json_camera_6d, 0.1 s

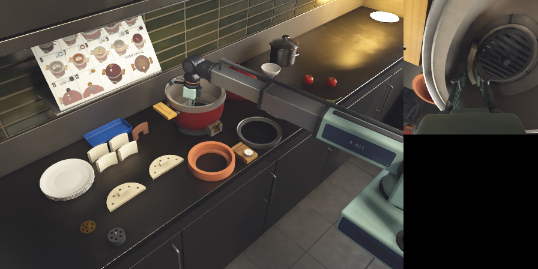R -53 -103 1508, -9 77 63, 32 -58 75, 20. Base. Camera 1028, 0 -76 -65
{"arm": {"position": [-0.053, -0.103, 1.508], "rotation": [-0.943, -0.271, 0.192, 0.319, -0.576, 0.753], "gripper": 0.020}, "base": [0.000, 0.000, 0.000]}

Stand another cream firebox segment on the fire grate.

{"arm": {"position": [-0.053, -0.137, 1.481], "rotation": [-0.943, -0.272, 0.192, 0.319, -0.575, 0.753], "gripper": 0.020}, "base": [0.000, 0.000, 0.000]}
